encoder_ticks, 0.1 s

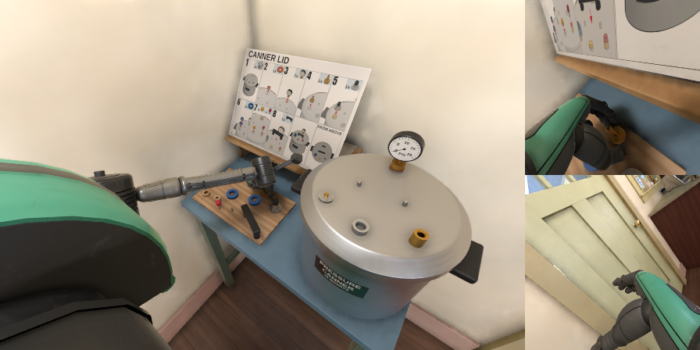R joints -35 0 41 140 31 -20 78, 365 -452 282, 96 22 -16, 23 -97 6, 96, tips 15 -12 123, 21 106 124, 4 106 125, -13 107 122, -28 104 102. L joints 35 55 -49 90 19 -70 101, 531 402 28, 13 -7 -99, -50 -87 0, 35, tips 15 -21 124, 24 -72 125, 7 -71 125, -10 -40 66, -21 -39 59. Torso joints 249. Base. Head 38 38. Camera 120 53 606, 55 48 -68, 61 -79 -7
1647,2050,2519,3646,2402,1819,2934,96,15,-12,123,21,106,124,4,106,125,-13,107,122,-28,104,102,2444,2678,1489,3071,2270,1253,3197,35,15,-21,124,24,-72,125,7,-71,125,-10,-40,66,-21,-39,59,249,0,0,2048,2478,2479

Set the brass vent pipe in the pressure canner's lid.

1648,2050,2519,3646,2402,1819,2934,96,15,-12,123,21,106,124,4,106,125,-13,107,122,-28,104,102,2444,2678,1488,3070,2270,1253,3197,28,15,-25,124,24,-69,125,7,-67,125,-11,-40,66,-21,-39,59,249,0,0,2048,2477,2479
